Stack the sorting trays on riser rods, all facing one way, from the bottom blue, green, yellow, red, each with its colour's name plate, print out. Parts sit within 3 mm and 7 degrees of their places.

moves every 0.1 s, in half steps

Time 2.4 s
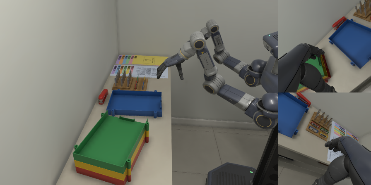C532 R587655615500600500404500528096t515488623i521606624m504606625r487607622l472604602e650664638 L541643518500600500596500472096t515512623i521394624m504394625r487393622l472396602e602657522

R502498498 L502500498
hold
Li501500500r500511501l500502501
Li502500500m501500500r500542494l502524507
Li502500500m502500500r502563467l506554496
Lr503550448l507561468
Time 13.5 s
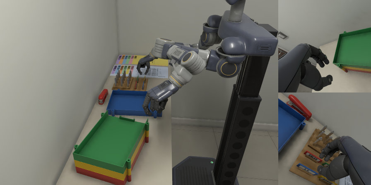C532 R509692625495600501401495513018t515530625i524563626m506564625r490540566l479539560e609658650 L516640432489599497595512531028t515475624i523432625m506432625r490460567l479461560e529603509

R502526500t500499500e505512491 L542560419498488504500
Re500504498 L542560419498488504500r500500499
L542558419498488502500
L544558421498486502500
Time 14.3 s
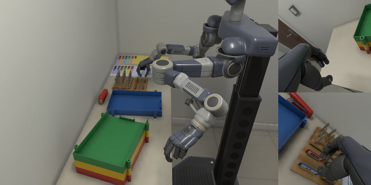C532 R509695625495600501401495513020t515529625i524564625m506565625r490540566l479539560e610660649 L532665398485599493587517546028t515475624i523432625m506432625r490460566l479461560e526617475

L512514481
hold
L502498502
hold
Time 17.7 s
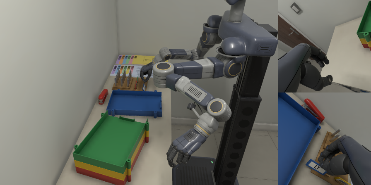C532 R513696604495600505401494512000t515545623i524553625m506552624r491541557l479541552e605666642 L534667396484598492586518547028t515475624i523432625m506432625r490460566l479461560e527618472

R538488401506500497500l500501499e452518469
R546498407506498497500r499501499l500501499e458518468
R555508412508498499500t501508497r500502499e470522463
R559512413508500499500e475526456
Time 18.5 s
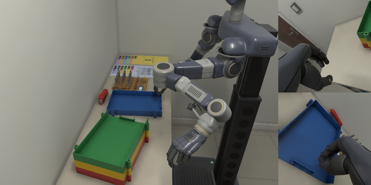C532 R536700566496599515401494510000t515544624i523553625m507553624r490543556l478542551e593676625 L534667395484598492586518547028t515475624i523432625m506432625r490460566l479461560e527618472

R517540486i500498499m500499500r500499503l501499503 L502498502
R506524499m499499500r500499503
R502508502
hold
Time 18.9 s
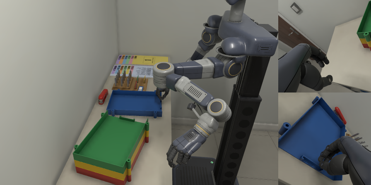C532 R537706564496599516401494510000t515543624i524553625m506553625r490541560l479541554e594676625 L534667396484598492586518547028t515475624i523432625m506432625r490460566l479461560e527618472

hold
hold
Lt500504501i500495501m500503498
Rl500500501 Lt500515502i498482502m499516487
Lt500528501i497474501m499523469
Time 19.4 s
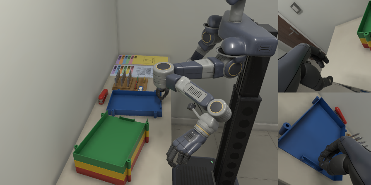C532 R537706564496599516401494510000t515543624i524553625m506553625r490541560l479541554e594676625 L534667395484598492586518547033t515480625i523425627m506438621r490460566l479461560e527618472

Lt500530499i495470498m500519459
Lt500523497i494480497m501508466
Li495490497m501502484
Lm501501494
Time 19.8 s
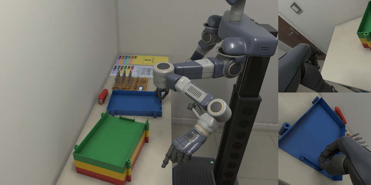C532 R537706564496599516401494510000t515543624i524553625m506553625r490541560l479541555e594676625 L534667395484598492586518547069t515511623i516396624m506457577r490460566l479461560e527618472

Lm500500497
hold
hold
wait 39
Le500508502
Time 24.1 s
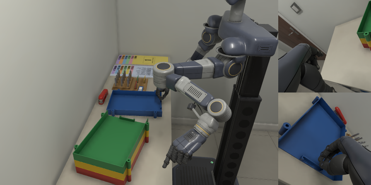C532 R537706564496599516401494510000t515543624i524553625m506553625r490541560l479541555e594676625 L534667395484598492586518547070t515512623i515398625m506457574r490460566l479461560e527618472

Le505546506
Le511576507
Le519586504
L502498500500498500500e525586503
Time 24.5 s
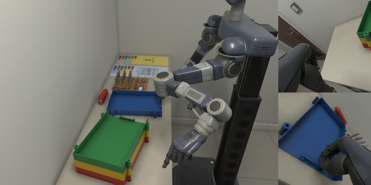C532 R537706564496599516401494510000t515543624i524553625m506553625r490541560l479541555e594676625 L534667395485598492586517547070t515512623i515398625m506457574r490460566l479461560e529632473

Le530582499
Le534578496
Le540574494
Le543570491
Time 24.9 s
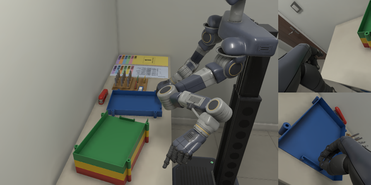C532 R537706564496599516401494510000t515543624i524553625m506553625r490541560l479541555e594676625 L534667395485599491586517548070t515512623i515398625m506457574r490460566l479461560e537649472

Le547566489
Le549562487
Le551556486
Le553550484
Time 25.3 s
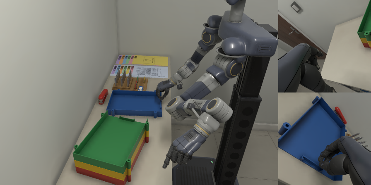C532 R537706564496599516401494510000t515543624i524553625m506553625r490541560l479541555e594676625 L534667395485599492586517548070t515512623i515398625m506457574r490460566l479461560e547662469

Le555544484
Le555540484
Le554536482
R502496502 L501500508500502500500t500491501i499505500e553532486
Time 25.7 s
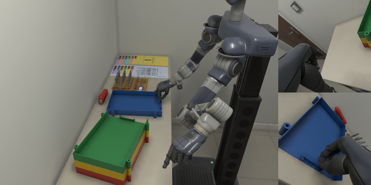C532 R537706564496599516401494510000t515543624i524553625m506553625r490541560l479541555e594676625 L534667395485599492586517548070t515512623i515398625m506457574r490460566l479461560e559671465

R502478502t500498500i500502500m500503500r500500502l500499501 L489502527500504500500t500484501i499512500e543528505
R499460506500502500500t500491500i501508500m500508500r500500503l501499503 L475506551500506500500t500485499i500510500
R482456524498506500500t500486501i501511501m500511501r500500504l500499504 L464510574500508500500t500488493i500506498
R465458546498508500500i500509501r500500502l500499503 L456512591502510498500t500488486i500508488
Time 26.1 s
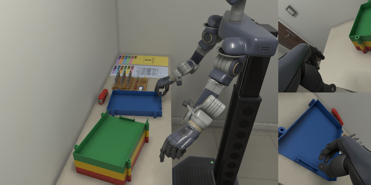C532 R536699566496599515401494512008t515536624i524560625m506560625r490541563l479539558e593677624 L529669405485599492588517544046t515494622i515410625m506457574r490460566l479461560e566677470

R451464566496512500500t500493500i499505500r500500502l500500502 L452510598502510498500t501490485i501511482
R442470577496516500500 L452512598502510498500t500496491i501510484
R443472585496516500500r500499501e497484526 L454512597502510498500t501496495i501502493
R449470588496516502500r500499501e499482532 L456512595502510500500t499500500i500499501
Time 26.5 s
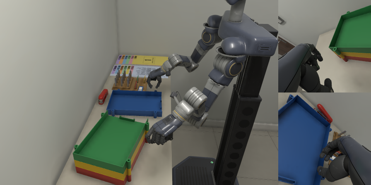C532 R524692582498599513403495522020t515529624i523564625m506564626r490541565l479539560e593674628 L518672427487599494592514538030t516485608i516423608m506457574r490460566l479461560e573682481

R458468591496516502500e505482532 L458514597502512500500t500494498i500504499m500500498r500500499l500500498
R466468594496516502500e509482529 L462514599500512498500t500498499i500502499m500499500r499500500l500500499
R476466597496516502500e515484529 L467514600500510498500t501496499i501505498m500500499r500500499
R486468598496518502500e519486526 L469512602502510498500t500501500i500499500m500500501r500500501l500500501
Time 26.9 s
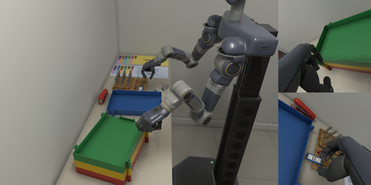C532 R515685603498600510406495534020t515529624i523565625m506564626r490540566l479539560e595670634 L509675448488599496595513530025t516481607i516425607m506456574r490460565l478461559e581684488

R499468599496518502500e525488525 L467512602502510498500
R509466598496516502500e531488525 L469514600502510498500
R519466599496516502500e536490520 L471514600502510498500
R528468596496516502500e540492518 L473514602502512498500
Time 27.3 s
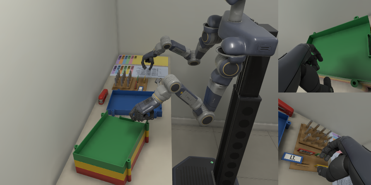C532 R516678624498600507411495546020t515529624i523565625m506564626r490540566l479539560e602668640 L502678471490599497597511523027t516482607i516424607m506456574r490460566l478461560e584685491

R540470592496516502500e544494513 L475516603502512498500
R546470590498516502500e545494509 L479514605500510498500
R551472585498516502500e545494507 L481514605500510498500
R551476577498516502500e543496505 L483514604502510498500
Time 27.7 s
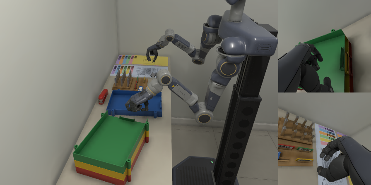C532 R526672644497600504418495557020t515529624i523565625m506564626r490540566l479539560e612667642 L497682494492600498599509515027t516482607i516424607m506456574r490460566l478461560e584685493

R543480560498512502500 L487516604502510498500
R528486539498508500500 L491516604502510500500
R514492517 L495518603502512500500
L497522603500512498500
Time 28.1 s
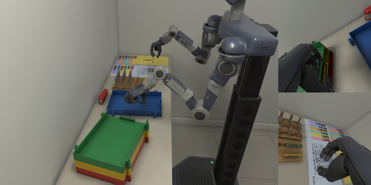C532 R532669654496600503422495562020t515529624i523565625m506564626r490540566l479539560e617666642 L494685518493600499599507507027t516482607i516424607m506456574r490460566l478461560e582684497

L499522603500510498500
L501520602502510498500
L501520602502510498500
L501522604502510498500
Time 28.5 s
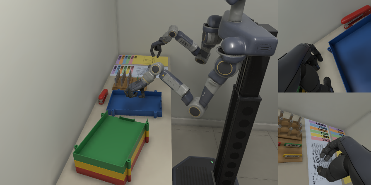C532 R532669654496600503422495562020t515529624i523565625m506564626r490540566l479539560e617666642 L494690541495600500600505499027t516482607i516424607m506456574r490460566l478461560e578682503

L503522604502512498500
L505522602500512498500
L507520602500510498500
L513520603502510498500
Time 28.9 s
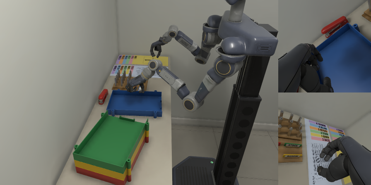C532 R532669654496600503422495562020t515529624i523565625m506564626r490540566l479539560e617666642 L494696564497600499600503491027t516482607i516424607m506456574r490460566l478461560e573677511

L517520603502510498500
L519520603500510498500
L519520603502510500500
L519520601502512500500
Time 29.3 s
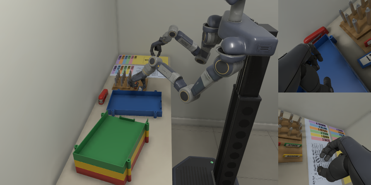C532 R532669654496600503422495562020t515529624i523565625m506564626r490540566l479539560e617666642 L498701588499600500599501484027t516482607i516424607m506456574r490460566l478461560e570671521

L521522598502512498500
L518526589502510498500
L512532557
L507534523
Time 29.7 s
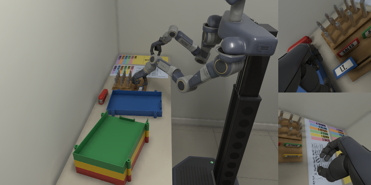C532 R532669654496600503422495562020t515529624i523565625m506564626r490540566l479539560e617666642 L501707606500600500597500477027t516482607i516424607m506456574r490460566l478461560e568662532

L502522504
hold
L502500496500500500500
L502498496
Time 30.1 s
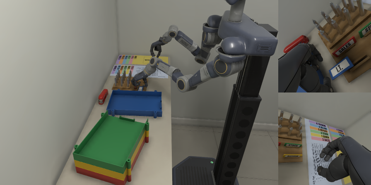C532 R532669654496600503422495562020t515529624i523565625m506564626r490540566l479539560e617666642 L502710607500600500597500477027t516482607i516424607m506456574r490460566l478461560e568662532

L502500498
L502516504
L503530508498500500500
L505534510
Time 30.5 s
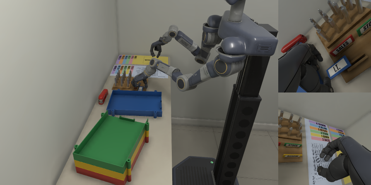C532 R532669654496600503422495562020t515529624i523565625m506564626r490540566l479539560e617666642 L502713608500600500597500477027t516482607i516424607m506456574r490460566l478461560e567660533

L505534510498498500500
L505532506
L502524502
L502522498
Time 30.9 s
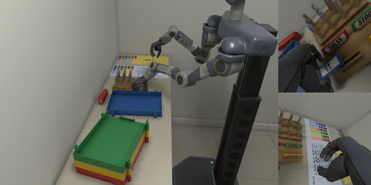C532 R532669654496600503422495562020t515529624i523565625m506564626r490540566l479539560e617666642 L502720610500600498597499478027t516482607i516424607m506456574r490460566l478461560e567657536

L502518498
L504510498
hold
hold
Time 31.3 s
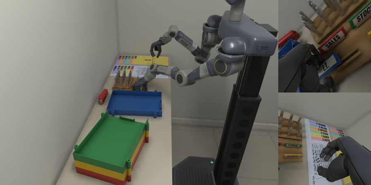C532 R532669654496600503422495562020t515529624i523565625m506564626r490540566l479539560e617666642 L502723610500600498597499478027t516482607i516424607m506456574r490460566l478461560e567656537

Li500501500
Lt501495499i500505500
hold
Lt501496500i501505501
Li500505500
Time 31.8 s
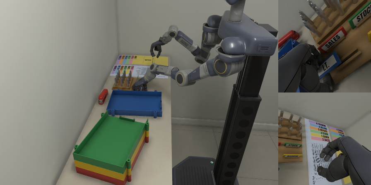C532 R532669654496600503422495562020t515529624i523565625m506564626r490540566l479539560e617666642 L502723610500600498597499478021t517478606i517428607m506456574r490460566l478461560e567656537

Lt500499500i500505500
Lt500504500i501505500
Lt500501500i500501500
Lt500497499i500501499m500500499r500500499l501500499
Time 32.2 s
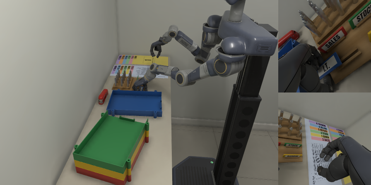C532 R532669654496600503422495562020t515529624i523565625m506564626r490540566l479539560e617666642 L502723610500600498597499478019t517479607i517433608m506457574r490460566l478461560e567656537

Lt500494499i500503499m500500497r500500497l501500497
Lt500496499i500503499
Li500504499m500500497r500500497l501500497
Lm500500497r500500497l500500498
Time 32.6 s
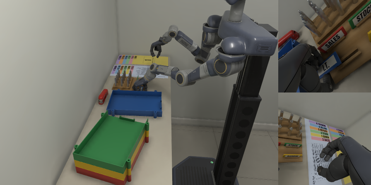C532 R532669654496600503422495562020t515529624i523565625m506564626r490540566l479539560e617666642 L502723610500600498597499478016t517476606i517433607m506456571r490460563l479461557e567656537

Lm500500497r500500497l500500498
Lm500500497r500500497l500499498
hold
Lm500499498r500499498l500499499
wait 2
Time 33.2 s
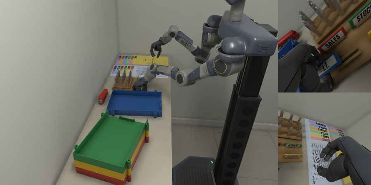C532 R532669654496600503422495562020t515529624i523565625m506564626r490540566l479539560e617666642 L502723610500600498597499478016t517476606i517433607m506455566r490459559l478460554e567656537

hold
hold
L502498496
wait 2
L502496496i501503499r499499500
L502490496m500501501r499499501
L502484496t500499500l500500501
